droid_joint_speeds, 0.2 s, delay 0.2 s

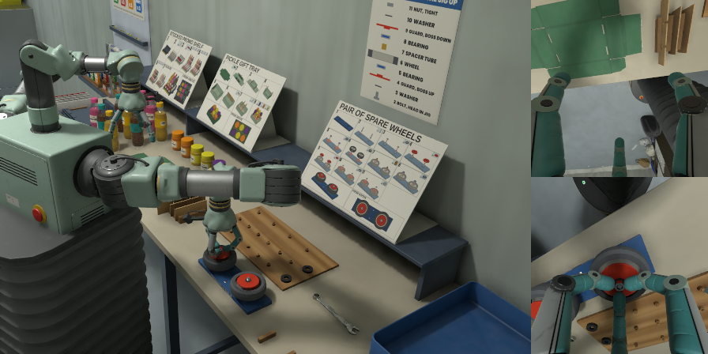R joints 101 65 -125 138 -130 83 -140, 317 -296 55, 0 0 -100, 98 19 0, 16, tips 0 -16 132, 13 8 132, -14 8 132. L joints 108 40 -95 104 -113 114 -64, 478 192 250, 0 0 -100, 0 -100 0, 142, tips 0 82 147, 71 -41 147, -71 -41 147. Torso joints 411. Base. Camera -640 -1026 923, 76 46 -46, 54 -84 4

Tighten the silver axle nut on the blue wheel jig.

[0.00, 0.00, 0.00, 0.00, 0.00, 0.00, 0.00, 0.95, 0.000, 0.028, 0.000, -0.018, -0.011, 0.000, 0.018, -0.012, 0.000, 0.00, 0.00, 0.00, 0.00, 0.00, 0.00, 0.00, 0.00, 0.000, 0.000, 0.000, 0.000, 0.000, 0.000, 0.000, 0.000, 0.000, 0.000, 0.000, 0.000, 0.00]
